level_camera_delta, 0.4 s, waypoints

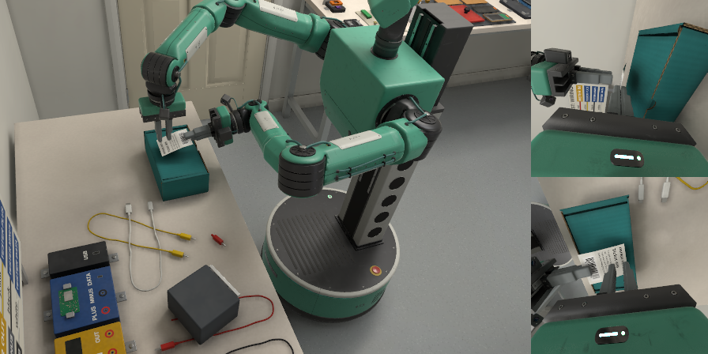R -179 839 974, 0 100 1, -92 1 -39, 14. L -114 858 1000, -91 17 -38, 16 98 6, 0. Base. Camera 979, 8 70 71, 99 -12 0

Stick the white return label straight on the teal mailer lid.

R500500500 L500501498
